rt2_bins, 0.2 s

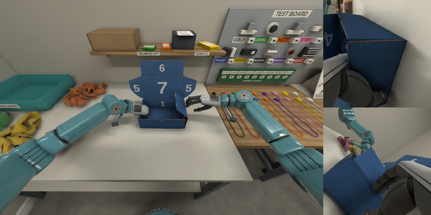R 599 -163 885, 30 57 -77, 2 80 60, 46, tips 15 16 125, 21 76 125, 4 77 125. L 627 110 824, 66 5 -75, 0 100 7, 4, tips 15 -39 123, 21 -58 124, 5 -58 124. Base. Head 0 44. Camera 182 0 1287, 72 0 -69, 0 -100 0

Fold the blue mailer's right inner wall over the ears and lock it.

0 130 145 131 120 124 126 122 128 127 128 128 129 128 128 129 128 128 128 128 128 128 128 255 128 128 128 128 128 128 128 128 128 128 128 128 128 128
